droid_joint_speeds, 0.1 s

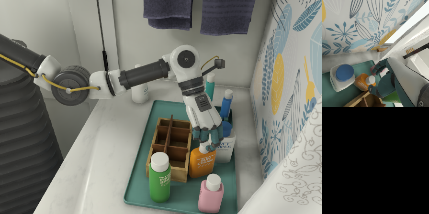R joints 46 27 56 -16 -91 69, 530 -574 146, 1 0 -100, 3 -100 0, 37, tips 15 20 124, 23 73 125, 6 73 125, -10 40 66, -22 39 59. Torso joints 455. Base. Camera 188 -989 674, 35 70 -62, 90 -44 1

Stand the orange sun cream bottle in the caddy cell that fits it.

[-0.09, -0.04, -0.08, -0.01, 0.13, 0.10, 0.66, 0.000, 0.049, 0.000, -0.005, -0.048, -0.003, 0.000, -0.052, -0.001, 0.000, 0.000, 0.000, 0.000, 0.000, 0.000, 0.000, 0.000, 0.000, 0.00]
